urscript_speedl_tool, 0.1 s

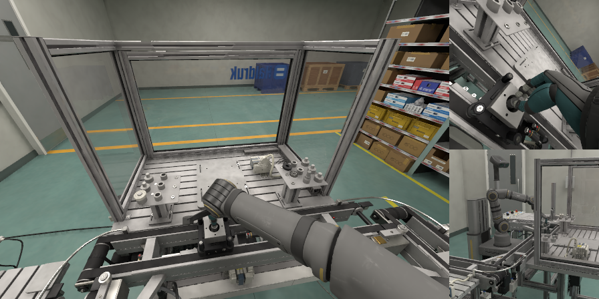R -34 472 333, 1 99 -10, -15 10 98, 7, tips 13 27 105, 20 45 105, 6 48 106. Base. Camera 571, 0 53 85, 100 0 0

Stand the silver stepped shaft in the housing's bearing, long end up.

speedl(in_tool([0.003, -0.016, 0.008, -0.18, 0.04, -0.01]), a=5)
rq_move(255)
set_thumb([0.000, 0.000, 0.000])
set_index([0.000, 0.000, 0.000])
set_middle([0.000, 0.000, 0.000])
set_base([0.000, 0.000, 0.00])
